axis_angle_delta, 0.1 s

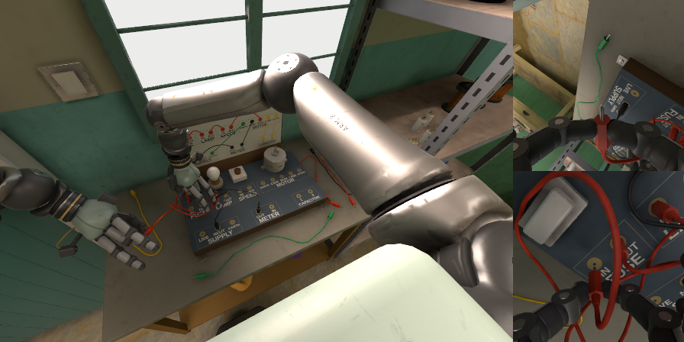R 552 23 98, -14 11 -98, -67 -74 1, 5, tips 0 -15 144, 23 77 145, 0 8 146, -23 78 145. L 420 134 183, -35 -58 -73, 85 13 -51, 6, tips 0 16 129, 23 -82 143, 0 -8 131, -23 -82 143. Base. Head -24 49. Camera 127 -30 661, 60 -27 -76, -41 -91 0

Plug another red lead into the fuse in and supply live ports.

right position: 0.0 0.0 0.0; gripper: 0.0; thumb: 0.0 2.7 -1.5; index: 0.0 0.0 0.0; middle: 0.0 -3.7 -2.7; ring: 0.0 0.1 0.0
left position: 0.7 1.1 1.3; rotation: -0.81 -0.15 -0.57 9.7; gripper: 0.0; thumb: 0.0 -1.6 -1.1; index: 0.0 0.2 0.1; middle: 0.0 2.4 -1.8; ring: 0.0 0.2 0.1
